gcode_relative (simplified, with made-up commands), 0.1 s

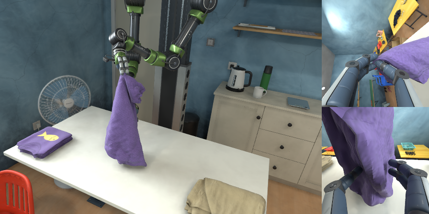R 579 18 184, 95 22 -24, 22 -97 0, 58, tips 0 -38 146, 12 37 147, -12 37 147. L 605 38 471, 70 66 -28, -20 -19 -96, 0, tips 0 6 145, 12 -3 148, -12 -4 146. Base. Camera 1487 611 798, -83 -36 -42, -42 90 7

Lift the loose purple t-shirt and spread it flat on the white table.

T1 G91 G1 X-0.4 Y-0.1 Z0.2 A0.0 B0.0 C0.2 S58.8
